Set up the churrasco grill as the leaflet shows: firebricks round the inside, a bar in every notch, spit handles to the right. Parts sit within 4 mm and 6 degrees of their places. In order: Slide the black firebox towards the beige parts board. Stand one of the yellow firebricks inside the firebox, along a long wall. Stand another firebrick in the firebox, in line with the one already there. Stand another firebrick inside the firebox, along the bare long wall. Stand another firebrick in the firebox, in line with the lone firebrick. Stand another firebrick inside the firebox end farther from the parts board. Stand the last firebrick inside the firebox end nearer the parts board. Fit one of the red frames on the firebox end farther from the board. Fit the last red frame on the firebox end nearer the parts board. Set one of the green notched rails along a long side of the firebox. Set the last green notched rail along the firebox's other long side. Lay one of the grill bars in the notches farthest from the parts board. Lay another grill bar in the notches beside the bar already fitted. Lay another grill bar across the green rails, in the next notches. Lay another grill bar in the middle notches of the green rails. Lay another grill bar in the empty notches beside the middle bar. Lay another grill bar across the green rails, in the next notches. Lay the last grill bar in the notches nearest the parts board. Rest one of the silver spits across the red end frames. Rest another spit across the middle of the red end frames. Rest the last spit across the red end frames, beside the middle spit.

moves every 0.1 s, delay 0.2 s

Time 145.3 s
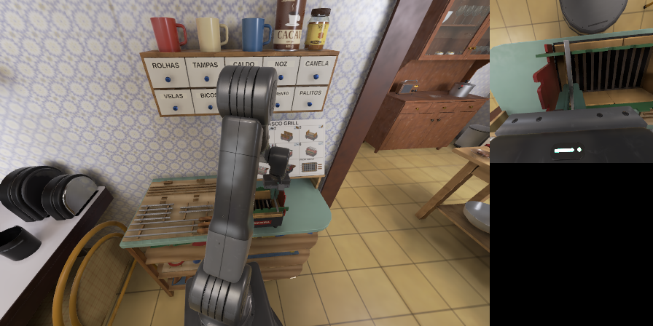C538 R537653383500600500400500491007e505522334

R499500499501500500515
R499500499501500500511
hold
hold
R499493499
R499482500
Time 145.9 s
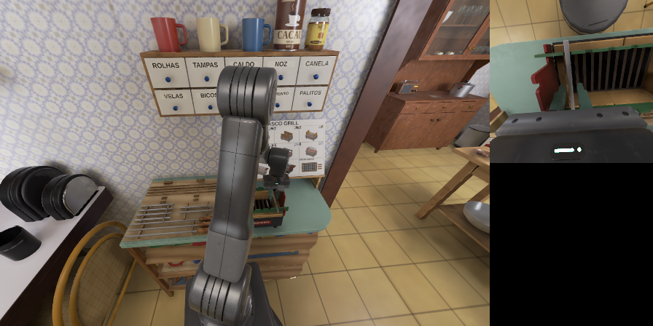C538 R537653383500600500400500491022e505522334

R492473503500496500500
R479469509500490500500
R469472515500486500500
R462481517500483500500
R459489516500482500500
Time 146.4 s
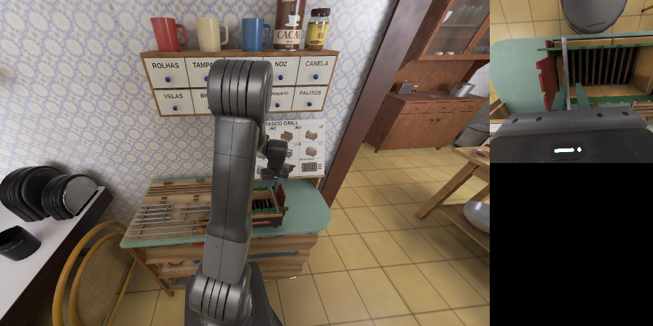C538 R531641387500600501402500481018e499518327

R458494515500482501500
R458497513500482501500
R458500512500482500500
R458503511500482500500
R457506509500482501500
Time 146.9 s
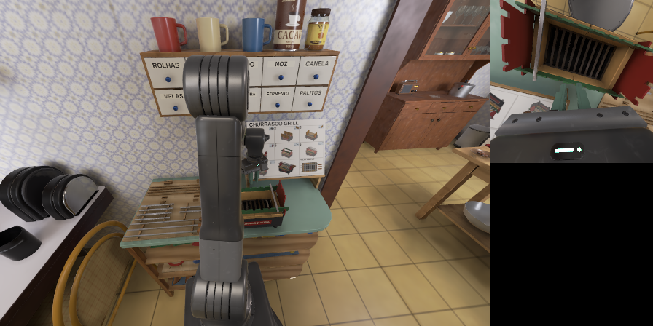C538 R509637395500600500414500449018e490518327

R457509507500482501500
R458510505500482500500
R458512504500482500500
R458514503501481501500
R459516500501481501500
